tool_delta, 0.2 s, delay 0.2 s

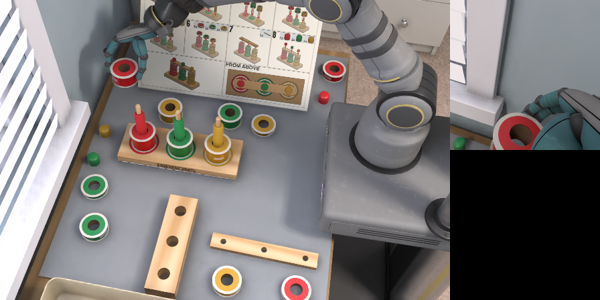R -193 888 802, -18 86 -47, -94 0 34, 51, tips 12 8 104, 20 72 106, 5 72 105. Base. Camera 1848, 1 83 56, 100 -2 0

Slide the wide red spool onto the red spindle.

R549451517506500491485t500514499i500494500m500492499 B500500500
